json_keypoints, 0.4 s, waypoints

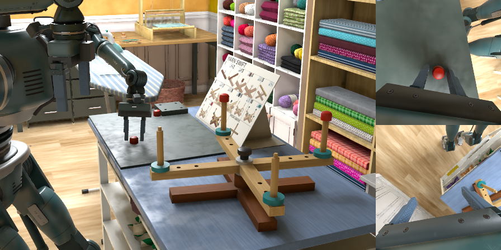R 353 -326 360, 0 0 -100, 0 100 0, 110. L 287 322 28, 3 -35 -94, -100 -9 1, 44. Base. Camera 744 -1241 634, -16 93 -33, 99 17 0
{"right": {"points": [353.1, -325.6, 480.0, 353.2, -390.5, 359.9, 353.2, -260.5, 360.0]}, "left": {"points": [284.1, 363.5, 140.9, 255.5, 318.8, 28.7, 319.0, 324.9, 28.2]}, "base": [0.0, 0.0, 0.000]}

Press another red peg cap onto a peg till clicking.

{"right": {"points": [353.1, -325.7, 479.9, 353.2, -390.6, 359.9, 353.1, -260.6, 360.0]}, "left": {"points": [284.1, 363.3, 136.0, 275.5, 320.5, 23.5, 299.3, 322.8, 23.4]}, "base": [0.0, 0.1, 0.000]}
